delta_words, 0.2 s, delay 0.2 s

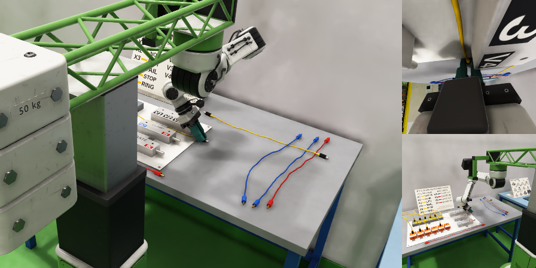R 82 942 1498, 57 79 -22, 37 0 93, 13. Base. Camera 1813, 4 53 85, 100 -8 0

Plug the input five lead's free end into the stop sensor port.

R left 12 up 27 away 5 tipaway 1 cw 1 tipleft 1 close 13 B500500500
